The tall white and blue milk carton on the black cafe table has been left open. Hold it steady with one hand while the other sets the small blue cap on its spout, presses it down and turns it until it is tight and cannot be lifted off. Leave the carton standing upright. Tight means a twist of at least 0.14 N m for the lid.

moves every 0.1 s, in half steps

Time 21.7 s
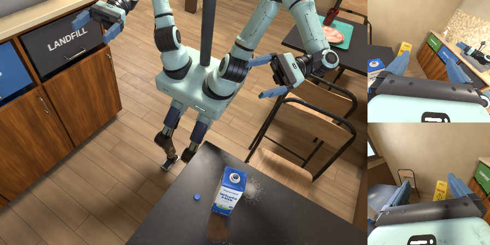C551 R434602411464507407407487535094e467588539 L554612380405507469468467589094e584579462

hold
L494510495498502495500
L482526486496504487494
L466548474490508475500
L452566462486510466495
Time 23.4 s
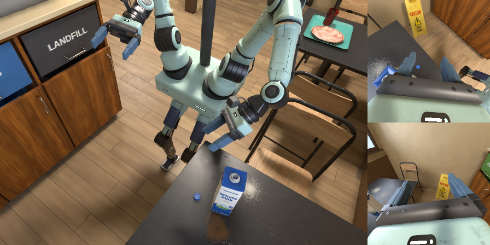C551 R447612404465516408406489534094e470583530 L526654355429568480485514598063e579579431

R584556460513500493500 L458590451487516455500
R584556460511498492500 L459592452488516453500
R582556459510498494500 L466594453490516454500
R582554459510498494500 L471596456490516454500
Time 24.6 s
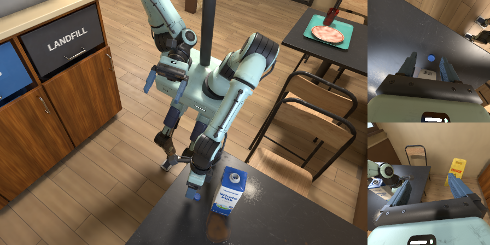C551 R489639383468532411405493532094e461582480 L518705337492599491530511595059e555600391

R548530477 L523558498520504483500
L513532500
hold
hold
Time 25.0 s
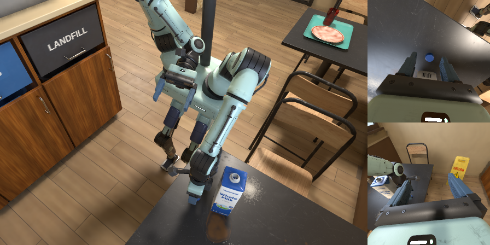C551 R495643380468533411405494532094e463584471 L521712336500600500533500595059e552607386

R500500500
L500500500
L502502501
L504510500
L509520500499500497500
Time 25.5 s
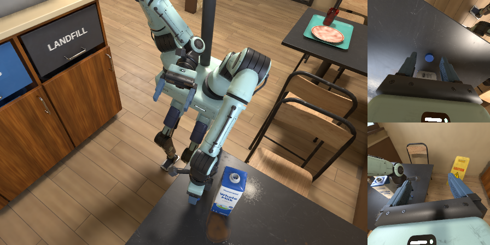C551 R495643380468533411405494532094e463584471 L522713336499600500532500595059e552607386

L513532500
L513536500
L513534500
L512528499
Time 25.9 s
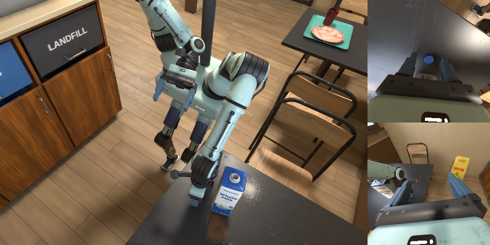C551 R495643380468533411405494532094e463584471 L523718336501600500533500595059e551609385

L509520500
L504512500
hold
hold
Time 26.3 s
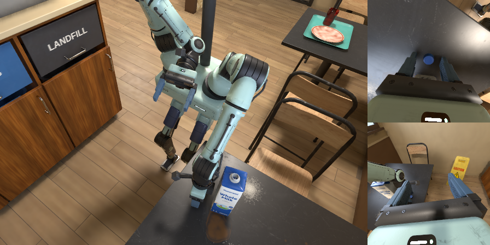C551 R495643380468533411405494532094e463584471 L525720336501600500532500595059e551610384

L498502499500500500460
hold
hold
L500500500
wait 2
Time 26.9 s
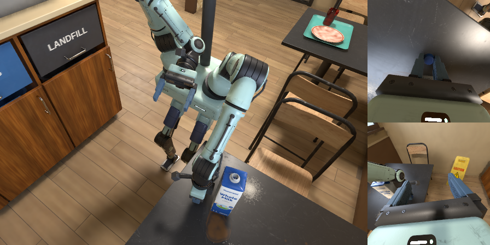C551 R495643380468533411405494532094e463584471 L524720336501600500532500595026e551610384

L497476501500496500490
L495446502500490500500
L489410503500484500500
L488386505500478500500
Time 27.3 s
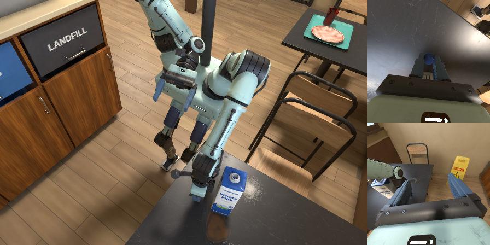C551 R495643380468533411405494532094e463584471 L524714336501600500528500596026e552607386

L486372506500474500500e520446544
L487366504500474500500
L484366505500474500500
R504500497 L487366504500474500500
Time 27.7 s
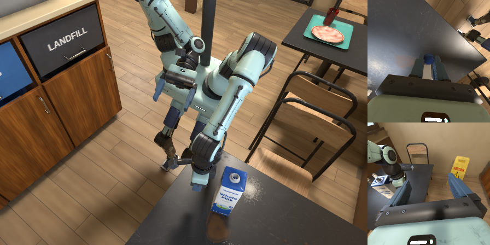C551 R495643380468533411405494532094e463584471 L521693337500600499515501599026e555598394

R517506480497500501500 L487366504500474500500
R534514459496498500500 L489368503502472501500
R556526430491498500500 L500368500502474501500
R573534414488498501500 L519374494503474499500
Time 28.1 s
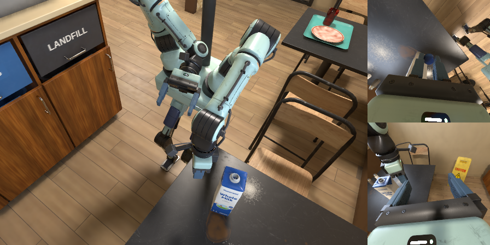C551 R499644375468531410405495532094e465587463 L520671338500600499499501600026e557593400

R587540405486500502500 L550392485501474498500
R595544407486500502500 L580416476500474500500
R600548414486498502500 L605450466500472500500
R605554423486498502500 L618476464500474500500
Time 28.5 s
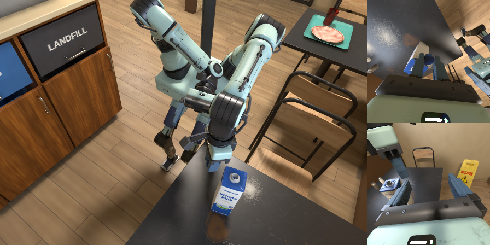C551 R512650362468525409405496532094e475599443 L528656335500600500487500599026e561590403

R609560437486498502500 L610496465500476500500
R612566452487498500500 L593504472500482500500
R615570469487498500500 L559506481500488500500
R615576483487498500500 L530504491
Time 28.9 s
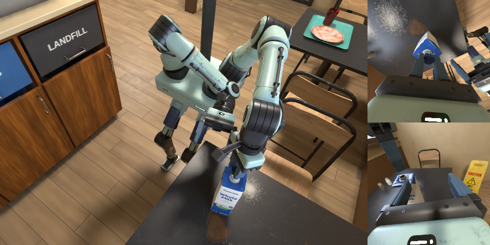C551 R531661351469517407405498532094e491612431 L546655330500600500473500596026e564591402

R612580488486498502500 L508502497
R603584483486498502500
R578574471487498503500
R548560459490498502500
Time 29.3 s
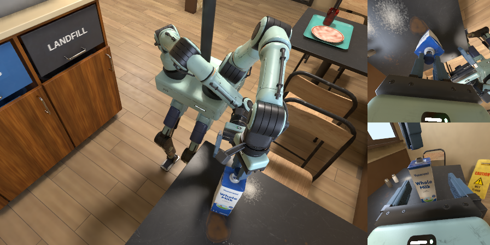C551 R548674348469510405405500531094e508627426 L547655329500600500472500596026e565591402

R520538465
R507518479
hold
hold
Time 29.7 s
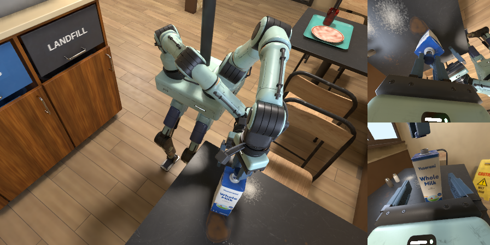C551 R551679344469507405405500531094e512634425 L547655329500600500472500596026e565591402

hold
R492502476
R484506449
R475508422
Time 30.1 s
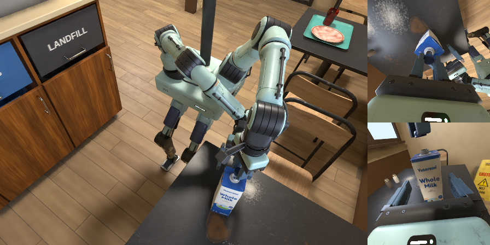C551 R550680339470507405405500531094e512635424 L547655329500600500473500596026e565591402

R471510413
R471506416
R474506428
R483504446
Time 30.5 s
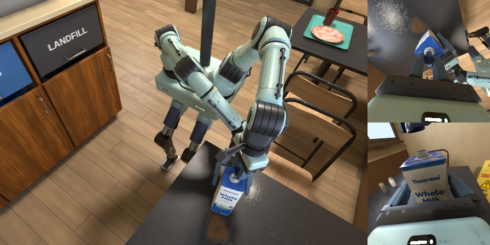C551 R545681326469507405405500531094e511641423 L547655329500600500473500596026e565591402

R487504464
hold
R497500492
hold
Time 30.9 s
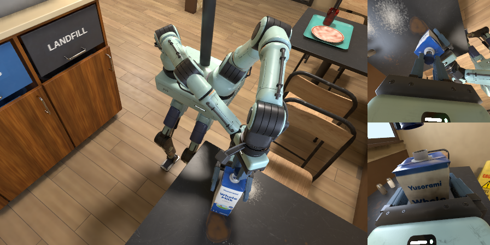C551 R544681323470507405405500530094e511643422 L547655329500600500473500596026e565591402

R501498498500500500472
hold
R500500500
hold
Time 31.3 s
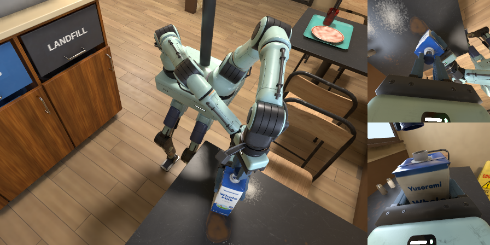C551 R544681323470507405405500531072e511643422 L547655329500600500473500596026e565591402

hold
hold
R500500500500500500490 L500512500
L499522502
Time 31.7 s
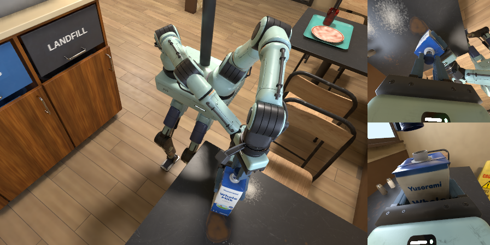C551 R544681323470507405405500531072e511643422 L547656329500600500473500596026e565591402

L499532502500498500500
L500532500
L500530500
L500526500
